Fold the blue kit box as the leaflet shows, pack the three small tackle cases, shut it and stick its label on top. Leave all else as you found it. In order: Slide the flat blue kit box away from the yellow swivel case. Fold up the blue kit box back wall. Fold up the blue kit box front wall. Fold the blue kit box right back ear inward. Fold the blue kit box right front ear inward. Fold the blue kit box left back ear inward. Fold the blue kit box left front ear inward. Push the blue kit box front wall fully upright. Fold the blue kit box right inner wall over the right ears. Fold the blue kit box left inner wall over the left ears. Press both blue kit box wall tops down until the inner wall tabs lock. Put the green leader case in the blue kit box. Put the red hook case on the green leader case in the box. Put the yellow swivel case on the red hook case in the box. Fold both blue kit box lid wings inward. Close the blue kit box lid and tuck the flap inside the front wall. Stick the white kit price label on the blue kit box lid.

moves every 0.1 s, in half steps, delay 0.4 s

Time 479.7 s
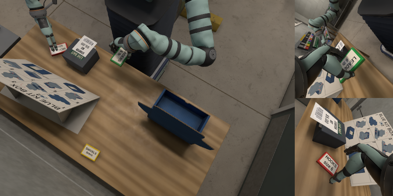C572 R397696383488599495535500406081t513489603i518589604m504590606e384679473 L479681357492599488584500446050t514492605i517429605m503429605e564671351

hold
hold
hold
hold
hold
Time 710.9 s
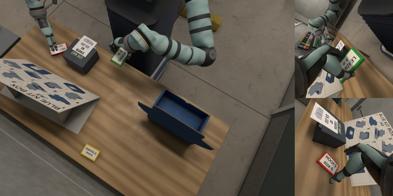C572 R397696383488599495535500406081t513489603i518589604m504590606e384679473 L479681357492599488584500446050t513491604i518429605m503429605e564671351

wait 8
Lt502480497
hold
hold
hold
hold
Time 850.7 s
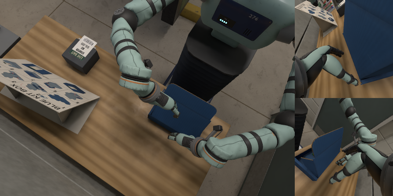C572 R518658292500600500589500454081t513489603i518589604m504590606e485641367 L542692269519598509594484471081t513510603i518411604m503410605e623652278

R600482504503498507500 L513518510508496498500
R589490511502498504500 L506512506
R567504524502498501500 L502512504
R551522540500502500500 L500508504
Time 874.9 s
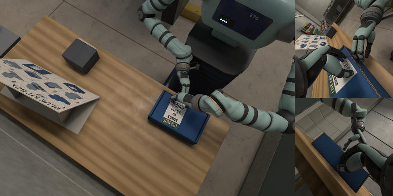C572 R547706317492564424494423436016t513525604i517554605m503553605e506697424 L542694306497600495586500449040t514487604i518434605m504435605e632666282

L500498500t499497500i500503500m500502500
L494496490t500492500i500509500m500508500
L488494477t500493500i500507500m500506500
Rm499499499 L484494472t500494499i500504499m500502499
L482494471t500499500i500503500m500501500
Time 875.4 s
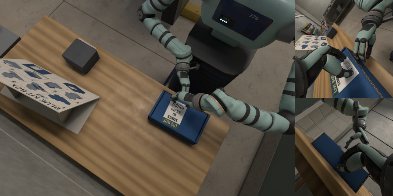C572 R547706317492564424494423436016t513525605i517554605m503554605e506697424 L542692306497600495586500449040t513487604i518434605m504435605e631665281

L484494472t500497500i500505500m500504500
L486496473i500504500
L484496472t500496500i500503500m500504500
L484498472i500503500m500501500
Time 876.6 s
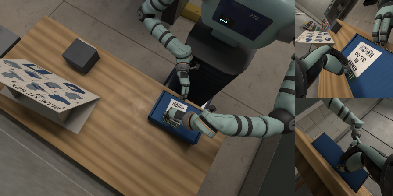C572 R547706317492564424494423436016t513525605i517554605m503553605e506697424 L531692288497600496586500449011t513472603i518450605m504446605e622661282

L521506531
L525506540
L525506543
L527506544
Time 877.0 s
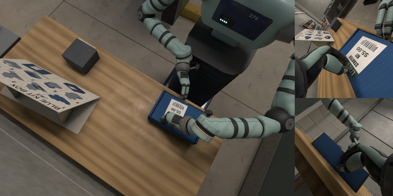C572 R547706317492564424494423436016t513525605i517554605m503553605e506697424 L530695287497600496586500449015t512475604i518447605m504446606e621662282

L527506544t503502501i500498501
L527506544e518518506
Rm500501501 L527506544m500500499
L527504541t503501500i501500500
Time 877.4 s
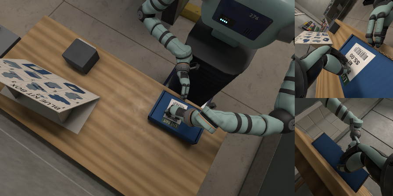C572 R547706317492564424494423436016t513525605i517554605m503553605e506697424 L535695295497600495586500449015t511474604i518447605m504447605e627664282

L517488526m499500500
L508474510m500500501
L503476502t499500500
Lt498499500i500501500
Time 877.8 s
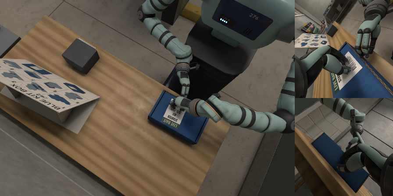C572 R547706317492564424494423436016t513525605i517554605m503553605e506697424 L540695303497600495586500449017t512475605i517445606m504446605e630667282

hold
hold
R511484504t500498500i500502500m501503500 L512464496t500502500i500498500m500498500
R519472507t500492500i500508500m500508500 L529434487t500508500i500492500m500492500
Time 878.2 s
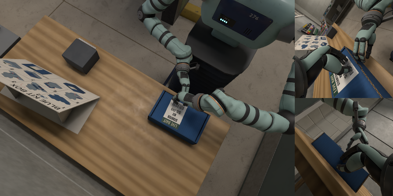C572 R547706317492564424494423436016t513525605i517554605m503554606e506697424 L542692306497600495586500449017t515476605i518446606m503446606e631665281

R519466507t500487500i500513500m500513500 L558438469t500513500i500487500m500487500
R517464503t500483500i500517500m500515500 L583456454t500517500i500484500m500486500e579474484
R515462498t500482500i500518500m500516500 L596462448t500518500i500482500m500484500e591476492
R512464496t500481500i500518500m500518500 L592466450t500519500i500482500m500481500e588474497
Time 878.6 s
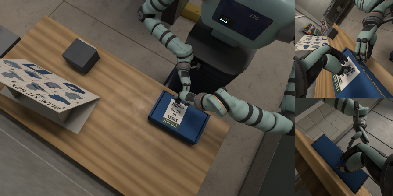C572 R549703318493564424494423436022t513523605i517556605m504557606e507697424 L544685305497600495586500449021t513477605i518444606m504444606e633660279

R507476500t500482498i500517498m500519499 L555480470t500518498i500484498m500480499
Rt500488498m500513499 L517492491i500489498
Ri500505499
Lm500498500
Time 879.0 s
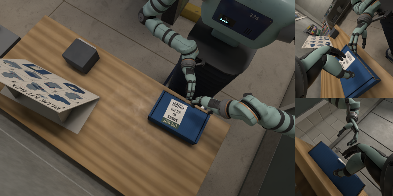C572 R552697318492564424494423436057t513505605i518575606m504574606e507698421 L561677295497600495586500449056t513495605i518425606m503427606e648655276

hold
R502498501
hold
R503496499
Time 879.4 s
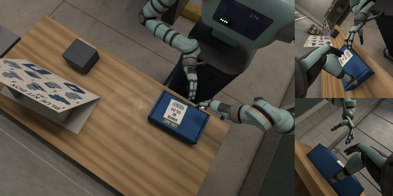C572 R552695317492564424494423436081t513489603i518590604m503589605e507698420 L565675292497600495586500449081t513510603i518411604m503410605e655653276

hold
hold
hold
R501498503 B496500500
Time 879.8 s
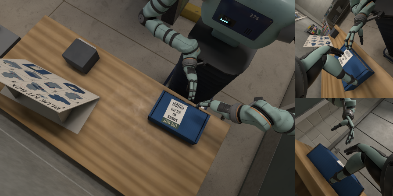C572 R552695317492564424494423436081t513489603i518589604m503590605e507698420 L566675292497600495586500449081t513510603i518411604m503410605e655653276

B485500500
B470500500
B457500500
B449500500
B446500501
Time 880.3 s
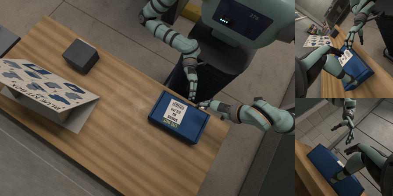C572 R553695318493565424494424436081t513489603i518589604m503590605e509698422 L566676293497600496586500449081t513510603i518411604m503410605e656653278

B449500501
B457500500
B470500500
B485500500
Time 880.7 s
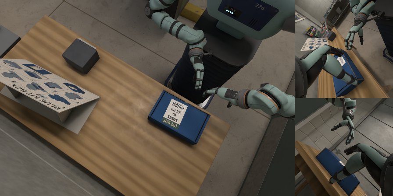C572 R564694335492564424494423436081t513489603i518589604m503590605e521698440 L578675311497600495586500449081t513510603i518411604m503410605e668653296

hold
hold
hold
hold
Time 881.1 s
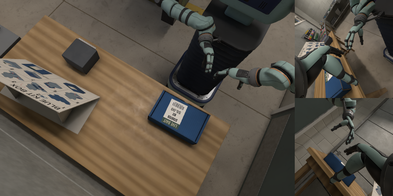C572 R574694350492564423494423436081t513489603i518589604m503590605e528698451 L587675325497600495586500449081t513510603i518411604m503410605e675653308

hold
hold
hold
hold
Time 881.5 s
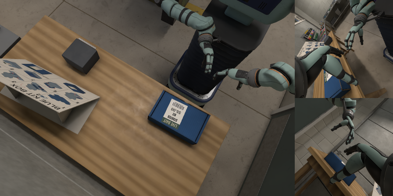C572 R573695348493565424494424436081t513489603i518589604m503590605e528698451 L586676323497600496586500449081t513510603i518411604m503410605e675653308

hold
hold
hold
hold
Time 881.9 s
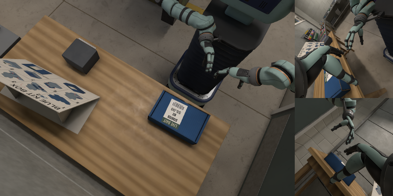C572 R573695349493564424494423436081t513489603i518589604m503590605e528698451 L586675324497600495586500449081t513510603i518411604m503410605e675653308

hold
hold
hold
hold
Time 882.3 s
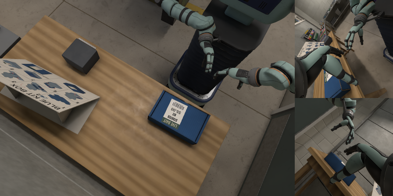C572 R573695349493564424494423436081t513489603i518589604m503590605e528698451 L586675324497600495586500449081t513510603i518411604m503410605e675653308

hold
hold
hold
hold
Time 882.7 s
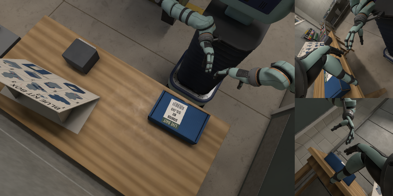C572 R573695349493564424494423436081t513489603i518589604m503590605e528698451 L586675324497600495586500449081t513510603i518411604m503410605e675653308

hold
hold
hold
hold
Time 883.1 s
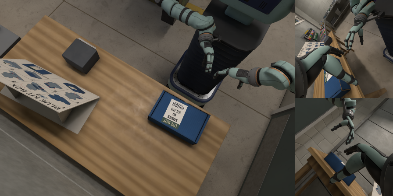C572 R573695349493564424494423436081t513489603i518589604m503590605e528698451 L586675324497600495586500449081t513510603i518411604m503410605e675653308

done
